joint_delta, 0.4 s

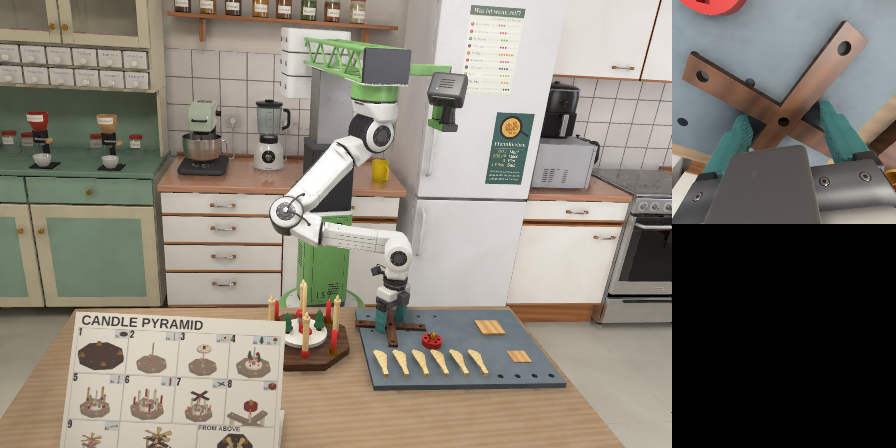R joints 77 56 -131 130 39 -87 41, 630 -11 30, 0 0 -100, 45 -90 0, 79. Torso joints 528. Base. Camera 1811 -602 834, -88 30 -36, 30 95 6

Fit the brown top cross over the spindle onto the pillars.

R500500500499500500500475 B500500500
